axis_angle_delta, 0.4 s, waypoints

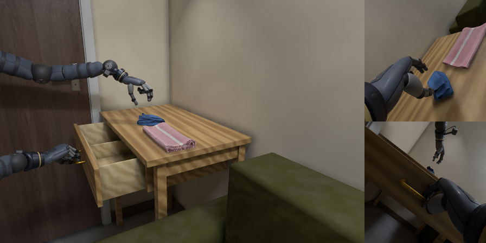R 453 81 698, 67 23 -71, 67 23 70, 0, tips 17 39 123, 24 56 126, 8 50 125, -10 42 57, -22 41 52. L 778 164 916, 26 -16 -95, -80 51 -30, 54, tips 15 -13 125, 24 -81 125, 6 -82 125, -10 -40 66, -21 -39 60. Base. Camera 469 -962 1144, 40 87 -28, 91 -42 0

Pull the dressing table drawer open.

right position: -9.5 -0.6 0.3; rotation: 0.12 -0.80 0.59 0.7; thumb: -0.1 2.5 -1.1; index: -0.3 -1.8 -0.8; middle: -0.3 -1.1 -0.7; ring: 0.0 0.1 -0.1; little: 0.0 0.0 0.0
left position: -0.1 0.0 0.1; rotation: 0.27 -0.58 0.77 0.1; gripper: 5.4; thumb: 0.0 0.0 0.0; index: 0.0 0.0 0.0; middle: 0.0 0.0 0.0; little: 0.1 0.0 -0.1
base: 0.0 0.0 0.0
